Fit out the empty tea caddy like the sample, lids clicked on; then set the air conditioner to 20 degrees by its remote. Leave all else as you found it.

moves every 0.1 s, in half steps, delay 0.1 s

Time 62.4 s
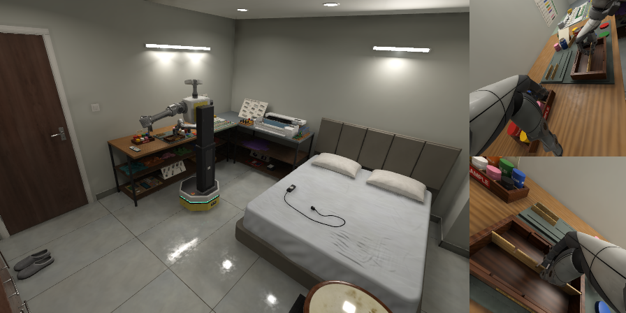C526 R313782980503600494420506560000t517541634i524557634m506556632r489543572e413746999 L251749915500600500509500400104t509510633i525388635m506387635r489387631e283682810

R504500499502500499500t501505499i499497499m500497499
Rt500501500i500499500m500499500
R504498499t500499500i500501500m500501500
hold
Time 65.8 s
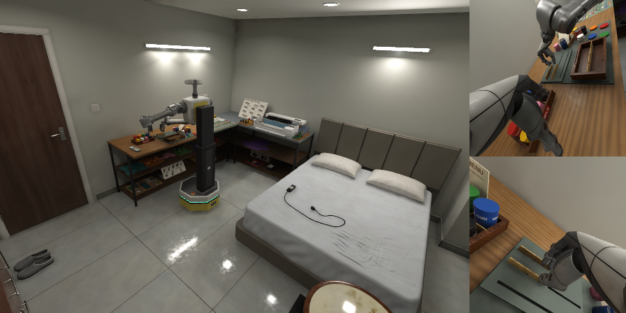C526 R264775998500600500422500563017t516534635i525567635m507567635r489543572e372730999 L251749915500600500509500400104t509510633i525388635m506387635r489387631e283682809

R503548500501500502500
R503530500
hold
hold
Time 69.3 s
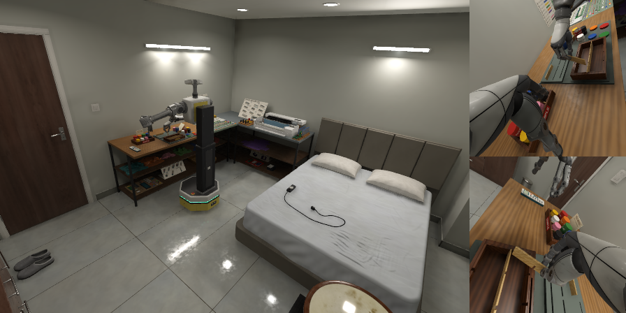C526 R289765974500600507415504448000t518545633i525560634m506559632r489543572e385717999 L251749915500600500509500400104t509510633i525388635m506387635r489387631e283681809

R536492468500450497500
R529500475500460497500
R521518484499476498500
R511532491499488498500
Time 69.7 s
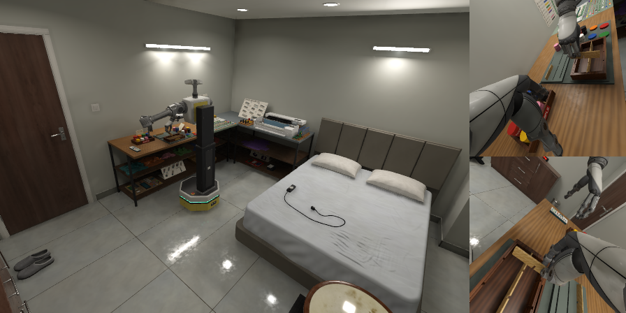C526 R295765968498600509437506423000t518545633i525560634m506559632r489543572e383712999 L251749915500600500509500400104t509510633i525388635m506387635r489387631e283681809

R505526496
hold
R503500500
hold
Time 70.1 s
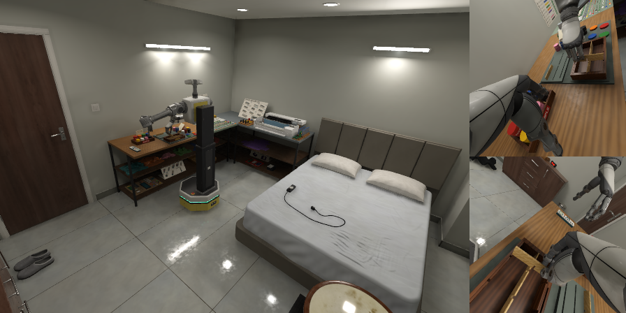C526 R296769967499600508439506421000t518545633i525560634m506559632r489543572e383713999 L251749915500600500509500400104t509510633i525388635m506387635r489387631e283681809

hold
R504500502496498501500
R504504505494496502500
R505504506492496503500
R504504505492496503500
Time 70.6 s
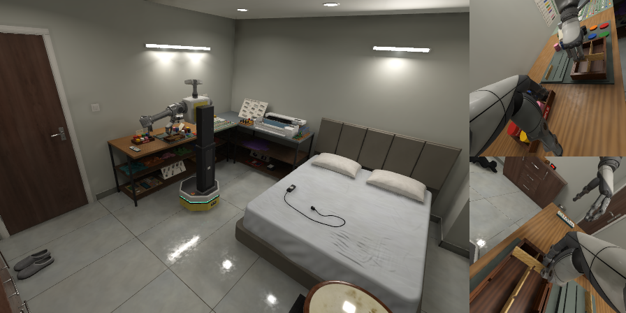C526 R296770968498600506440504420000t518545633i525560634m506559632r489543572e384713999 L251749915500600500509500400104t509510633i525388635m506387635r489387631e283681809

R504506502
R503508500
R503506500
R503502500500498500500
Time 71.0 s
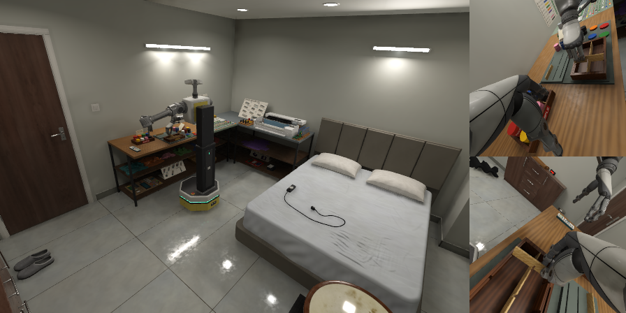C526 R296772968497600503441500419000t518545633i525560634m506559632r489543572e385713999 L251749915500600500509500400104t509510633i525388635m506387635r489387631e283681809

R503500500501500502500
R503500500501502502500
R504502499499502498500
R504504499498502497500
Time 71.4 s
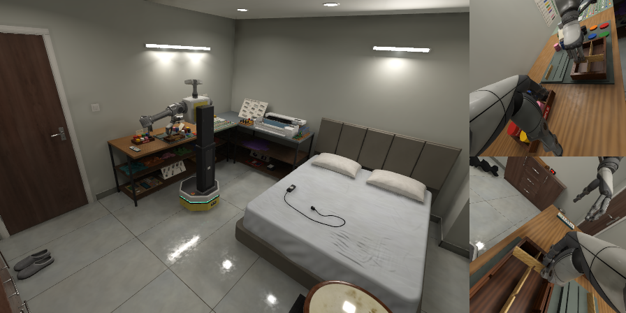C526 R296772968497600503441500419000t518545633i525560634m506559632r489543572e386714999 L251749915500600500509500400104t509510633i525388635m506387635r489387631e283681809

R504504502496502495500
R504504502494502495500
R503502500495498496500
R502502499498496497500
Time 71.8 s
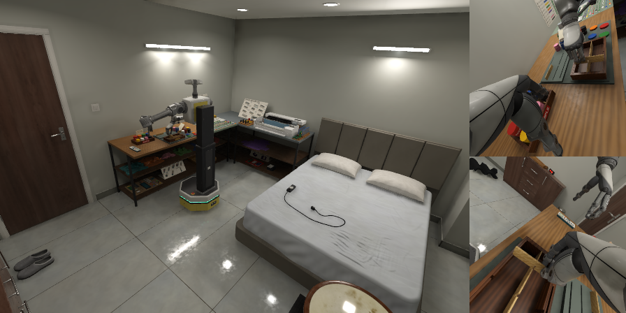C526 R297773968500600500440500420000t518544633i525560634m506559632r489543572e385713999 L251749915500600500509500400104t509510633i525388635m506387635r489387631e283681809

R499500496498494497500
hold
R502500499499500498500
R504500502499504498500
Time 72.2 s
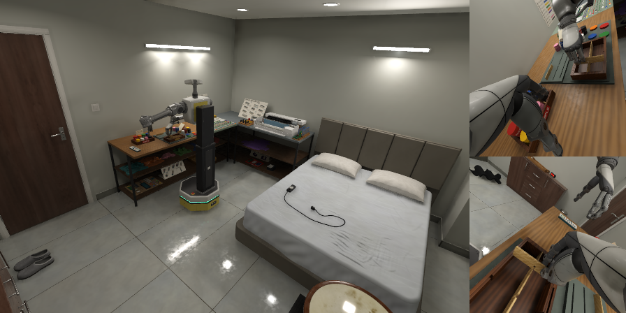C526 R296774968502600498443500418000t518544634i525560634m506559632r489543572e383712999 L251749915500600500509500400104t509510633i525388635m506387635r489387631e283681809

R505500504499506498500
R505500504499506498500
R504502502500502500500
R502504499501496502500
